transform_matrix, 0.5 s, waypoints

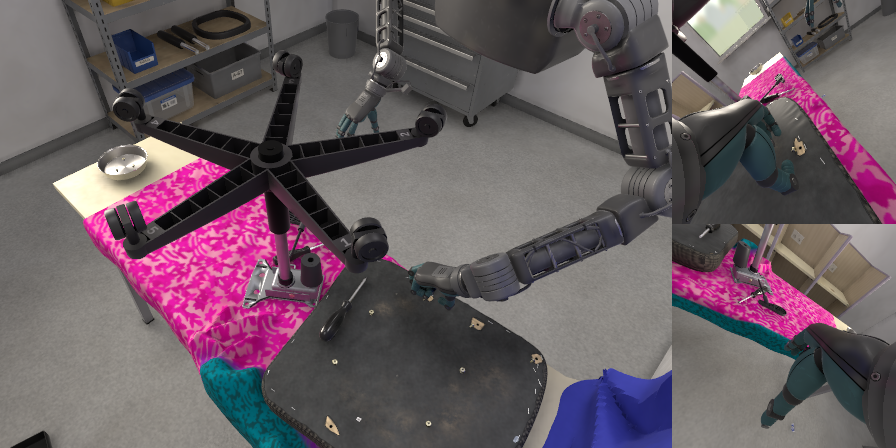R 161 -281 136, 0 0 -100, 100 0 0, 96, tips 15 -12 123, 21 106 124, 4 106 125, -13 107 122. L 380 244 108, 3 -10 -99, -26 96 -11, 27, tips 16 -18 107, 16 -77 109, 6 -43 74, -10 -40 66. Base. Camera 940 666 1023, -41 -57 -71, -81 59 0
right matrix: 0.003 1.000 0.002 0.161 1.000 -0.003 -0.001 -0.281 -0.001 0.002 -1.000 0.136; gripper: 0.096; thumb: 0.015 -0.012 0.123; index: 0.021 0.106 0.124; middle: 0.004 0.106 0.125; ring: -0.013 0.107 0.122
left matrix: -0.966 -0.256 0.028 0.380 -0.258 0.961 -0.104 0.244 0.000 -0.108 -0.994 0.108; gripper: 0.027; thumb: 0.016 -0.018 0.107; index: 0.016 -0.077 0.109; middle: 0.006 -0.043 0.074; ring: -0.010 -0.040 0.066
base: 0.000 0.000 0.000

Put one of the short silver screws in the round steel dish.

right matrix: 0.003 1.000 0.003 0.162 1.000 -0.003 -0.002 -0.282 -0.002 0.003 -1.000 0.136
left matrix: -0.972 -0.233 0.019 0.364 -0.233 0.968 -0.093 0.248 0.004 -0.095 -0.995 0.102; gripper: 0.016; thumb: 0.016 -0.021 0.105; index: 0.017 -0.067 0.107; middle: 0.006 -0.043 0.075; ring: -0.010 -0.041 0.067
base: 0.000 0.001 0.000
